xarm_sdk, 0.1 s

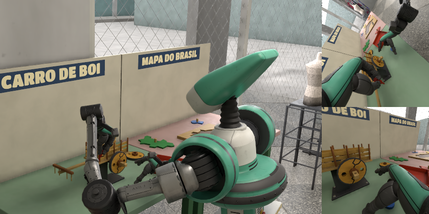R 484 -142 73, 74 12 -66, 45 -82 35, 96, tips 15 -13 123, 23 105 125, 6 106 125, -10 41 66, -22 39 60. L 519 59 225, 34 -6 -94, 9 100 -2, 2, tips 14 -38 124, 23 -52 125, 6 -57 125, -10 -43 56, -22 -42 51. Camera -372 1251 817, 46 -85 -27, -87 -49 4
right.set_servo_cartesian([484.0, -141.7, 72.7, 151.9, -41.4, 48.2])
right.set_gripper_position(850)
right.move_thumb(15.1, -12.5, 122.9)
right.move_index(23.5, 104.6, 124.7)
right.move_middle(6.0, 106.2, 125.4)
right.move_ring(-9.7, 40.5, 65.7)
right.move_little(-21.5, 39.0, 59.9)
left.set_servo_cartesian([519.0, 58.7, 224.7, -178.5, 20.0, 175.2])
left.set_gripper_position(15)
left.move_thumb(14.1, -37.9, 123.9)
left.move_index(23.1, -51.8, 125.0)
left.move_middle(5.5, -57.2, 125.1)
left.move_ring(-9.7, -43.3, 55.6)
left.move_little(-21.9, -41.8, 50.5)

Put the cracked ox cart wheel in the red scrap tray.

right.set_servo_cartesian([488.5, -135.0, 78.4, 146.7, -48.9, 47.5])
right.move_index(23.0, 107.1, 123.8)
right.move_middle(6.0, 106.4, 125.2)
right.move_ring(-9.7, 40.6, 65.5)
right.move_little(-21.0, 39.8, 59.4)
left.set_servo_cartesian([519.0, 58.7, 224.5, -178.5, 20.0, 175.2])
left.set_gripper_position(0)
left.move_thumb(11.8, -50.0, 119.3)
left.move_index(22.7, -51.4, 124.8)
left.move_middle(5.4, -46.4, 119.6)
left.move_ring(-9.8, -43.5, 55.5)
left.move_little(-21.5, -41.8, 50.5)
